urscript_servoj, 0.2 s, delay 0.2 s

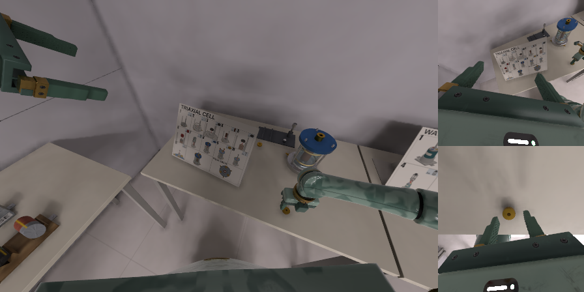R joints 43 62 -81 112 78 -80 -92, 317 -307 895, -1 -1 -100, -18 -98 1, 52. L joints 79 71 -31 134 -117 93 -25, 396 230 1412, 69 -45 -57, -71 -59 -40, 110. Torso joints 475. Base. Camera 108 -4 1512, 68 -3 -73, -4 -100 0
servoj([0.7503, 1.0838, -1.4066, 1.9473, 1.3577, -1.4039, -1.6042]) # right
rq_move(135) # right
servoj([1.3715, 1.2339, -0.5489, 2.3318, -2.0373, 1.6189, -0.4435]) # left
rq_move(0) # left
set_torso([0.475])
set_base([0.000, 0.000, 0.0000])

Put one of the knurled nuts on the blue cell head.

servoj([0.7323, 1.0530, -1.4122, 1.9098, 1.3288, -1.3823, -1.6094]) # right
